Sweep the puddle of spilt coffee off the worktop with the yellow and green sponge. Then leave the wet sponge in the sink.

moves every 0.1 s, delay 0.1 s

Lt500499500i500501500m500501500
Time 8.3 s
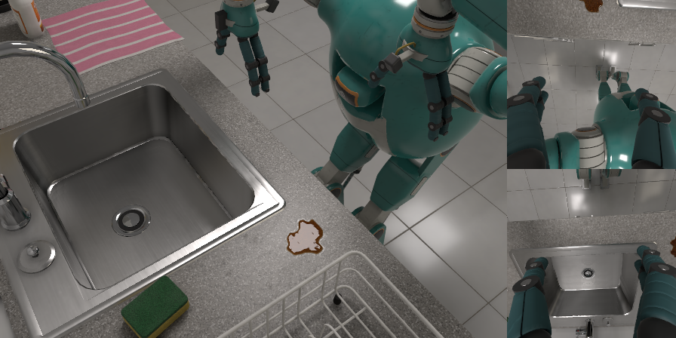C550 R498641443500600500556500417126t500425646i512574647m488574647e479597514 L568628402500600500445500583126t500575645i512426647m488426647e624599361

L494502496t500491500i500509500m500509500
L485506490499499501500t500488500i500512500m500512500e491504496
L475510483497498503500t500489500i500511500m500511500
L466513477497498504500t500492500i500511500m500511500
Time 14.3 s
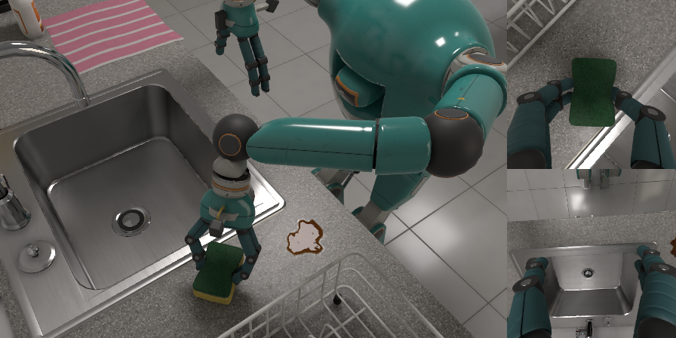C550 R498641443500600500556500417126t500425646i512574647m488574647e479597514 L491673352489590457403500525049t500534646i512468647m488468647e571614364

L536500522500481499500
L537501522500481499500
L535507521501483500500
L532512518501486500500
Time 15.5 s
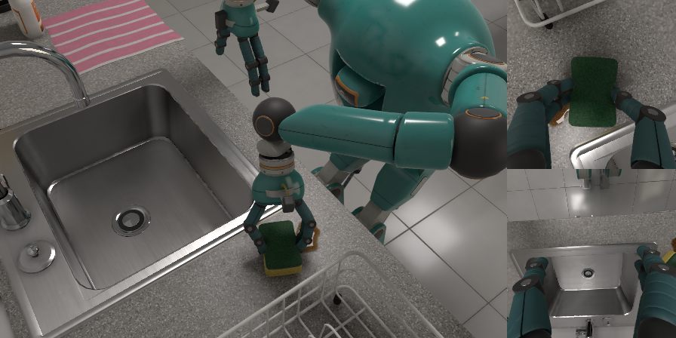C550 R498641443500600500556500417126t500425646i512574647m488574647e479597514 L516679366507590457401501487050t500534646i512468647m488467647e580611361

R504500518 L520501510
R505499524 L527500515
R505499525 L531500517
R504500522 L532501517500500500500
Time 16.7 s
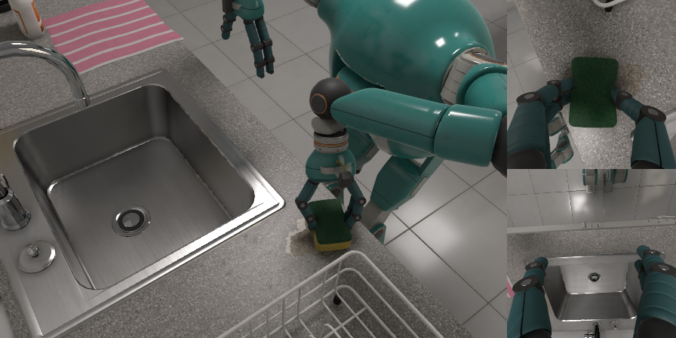C550 R500641457500600500556500417126t500425646i512574647m488574647e478598526 L540679378506590456401500487050t500534646i512468647m488467646e593608358

L490479503500500501500
L476477506
L462481510500500500500
L453489513
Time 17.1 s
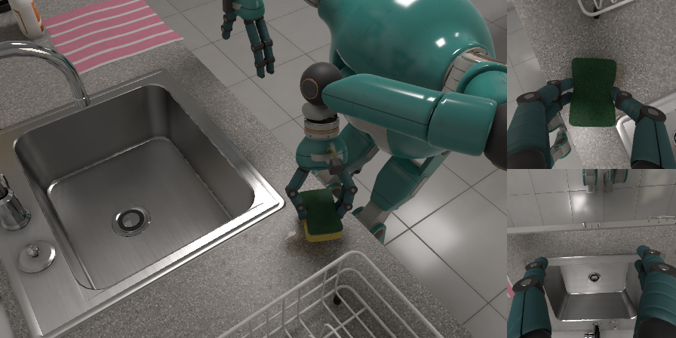C550 R500641456500600500556500417126t500425646i512574647m488574647e478598526 L533671380506590456401500487050t500534646i512468647m488467647e590605360

L451496514e457496522
L451500514
L451500514
L450500514
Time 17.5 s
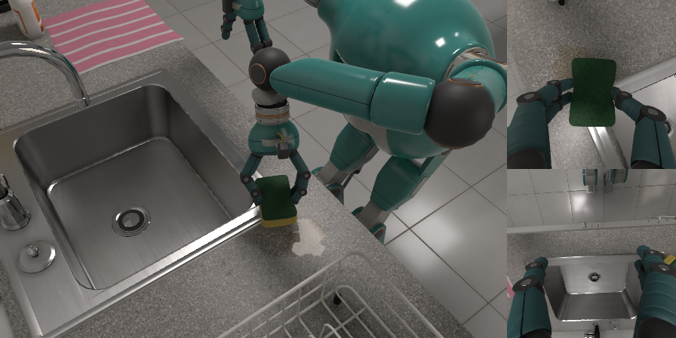C550 R500641456500600500556500417126t500425646i512574647m488574647e478598526 L512669386506590457401501487050t500534646i512468647m488467647e572604369

L451500514
L451501513
L451503513
L453511513
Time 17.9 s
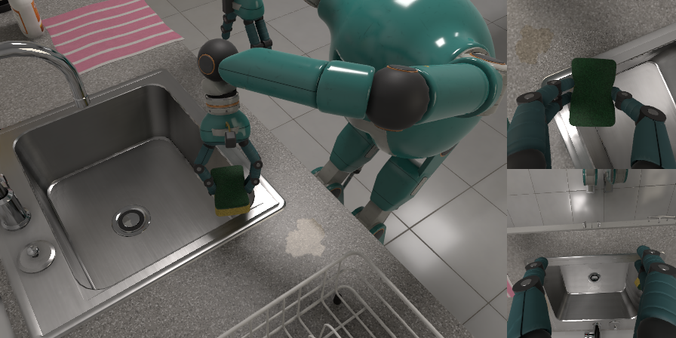C550 R500641456500600500556500417126t500425646i512574647m488574647e478598526 L491669393507590457401501487050t500534646i512468647m488467647e555608381

L456520512
L465532509
L475541506
L486548503
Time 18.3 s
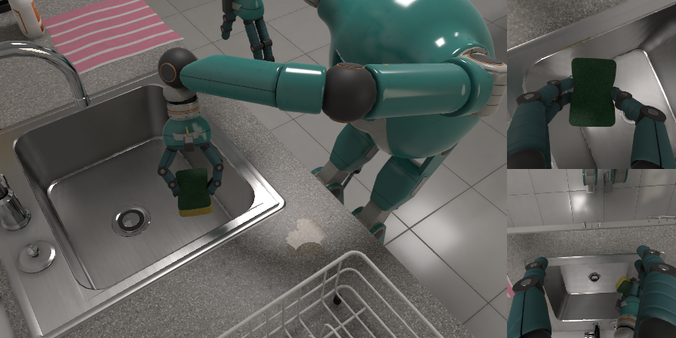C550 R500641457500600500556500417126t500425646i512574647m488574647e478598526 L474680398507590457401501487050t500534646i512468647m488467647e541618396

L494550501
L498552500
L499551500
L500546501
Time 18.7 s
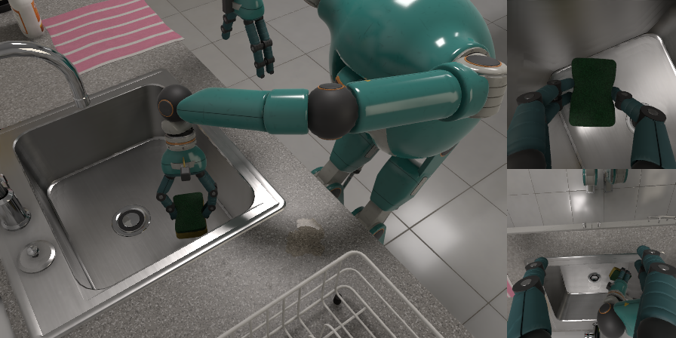C550 R500641456500600500556500417126t500425646i512574647m488574647e478598526 L471702399506590457401500487050t500534646i512468647m488467647e537632400

L501539500
L500529500
L500520500
L500514500
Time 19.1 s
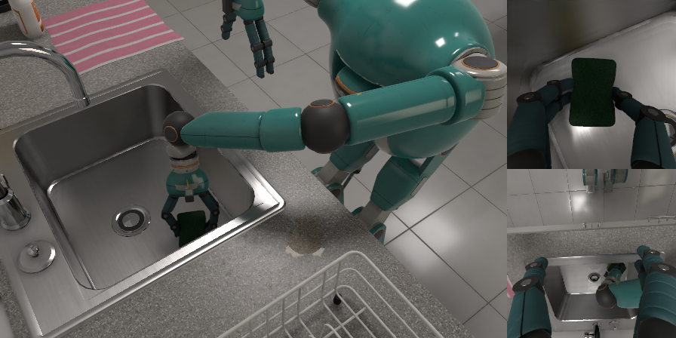C550 R500641456500600500556500417126t500425646i512574647m488574647e478598526 L471717399506590457401500487050t500534646i512468647m488467647e535642401

L501510500
L500505500
hold
hold
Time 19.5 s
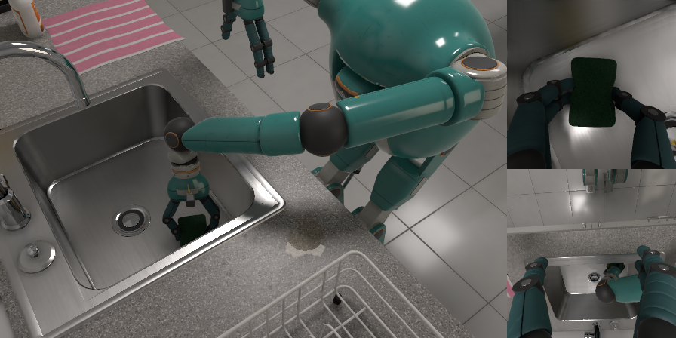C550 R500641456500600500556500417126t500425646i512574647m488574647e478598526 L471721399506590457401500487050t500534646i512468647m488467647e535645402

Lt500497499i500501500
L500498499t500502499i500497500m500498500
L500492499t500510500i500489501m500490501
L500483500t500515500i500484500m500485500
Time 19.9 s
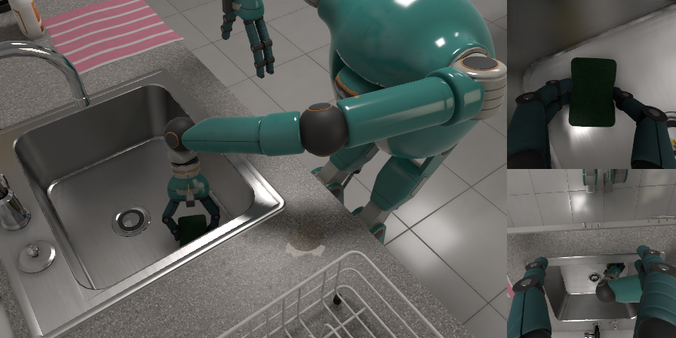C550 R500641456500600500556500417126t500425646i512574647m488574647e478598526 L471720399506590457401500487054t500537646i512466647m488465647e535645402

L500470500t500513500i500486500m500486500
L500459500m500491499
L500452500
L500448500t500501500m500499500
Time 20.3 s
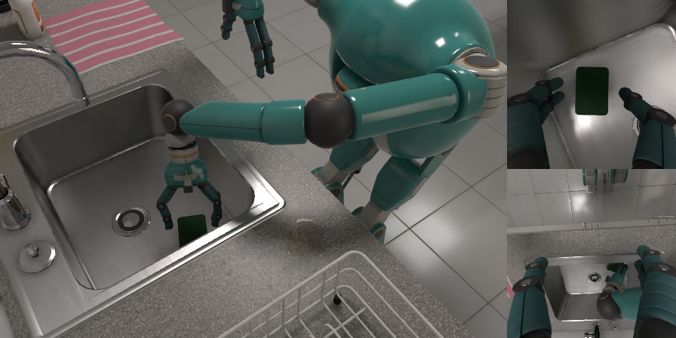C550 R500641456500600500556500417126t500425646i512574647m488574647e478598526 L471706399505590457401500487083t500551646i512451647m488451647e536637400

L500446500e504468502
L499446501t500504500i500496500m500497500
L500447500t500512500i500488500m500488500
L500450500t500520500i500481500m500482500
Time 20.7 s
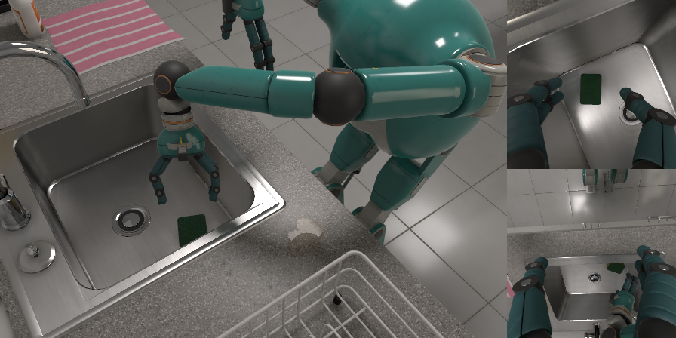C550 R500641457500600500556500417126t500425646i512574647m488574647e478598526 L471683399505590457401500487087t500553646i512448647m488449647e538624400

L500458499t500519500i500481500m500483501
L500470500t500513499i500487499m500487499
L500484500t500507499i500494499m500493499
Lt500502500
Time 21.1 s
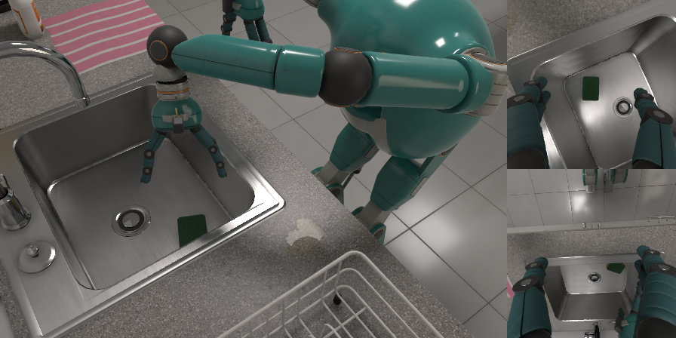C550 R500641456500600500556500417126t500425646i512574647m488574647e478598526 L471666399506590457401500487126t500574646i512427647m488429647e539615402

Lm500498500
hold
hold
hold
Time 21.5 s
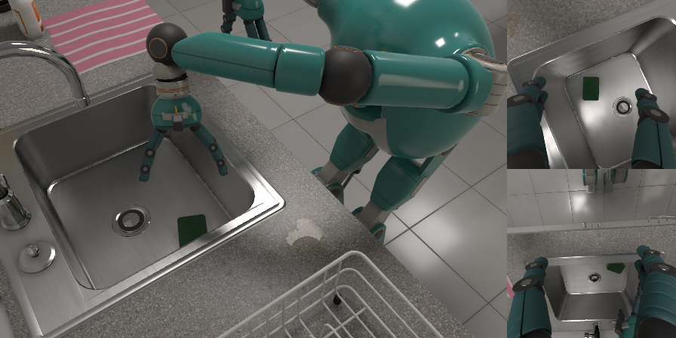C550 R500641456500600500556500417126t500425646i512574647m488574647e478598526 L471666399506590457401500487126t500575646i512426647m488426647e540615403

hold
hold
hold
hold
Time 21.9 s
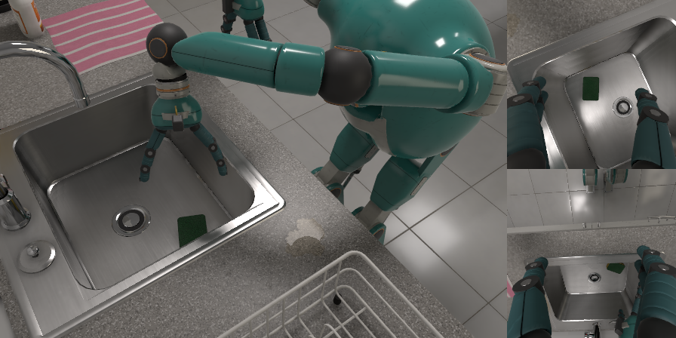C550 R500641456500600500556500417126t500425646i512574647m488574647e478598526 L471666399506590457401500487126t500575646i512426647m488426647e540615403

hold
hold
hold
hold
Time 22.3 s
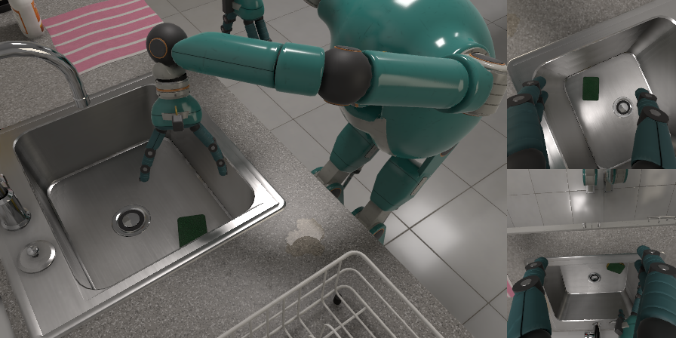C550 R500641456500600500556500417126t500425646i512574647m488574647e478598526 L471666399506590457401500487126t500575646i512426647m488426647e540615403

hold
hold
hold
hold
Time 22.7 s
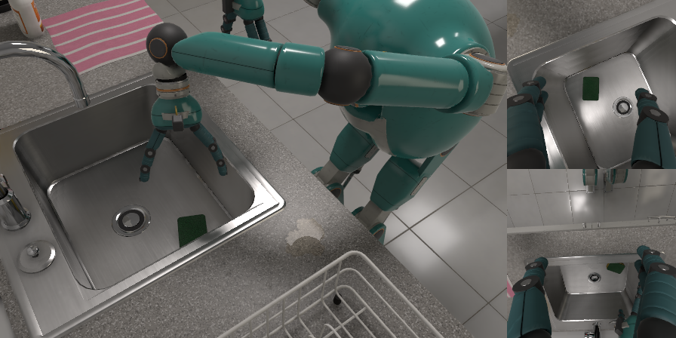C550 R500641456500600500556500417126t500425646i512574647m488574647e478598526 L471666399506590457401500487126t500575646i512426647m488426647e540615403

done
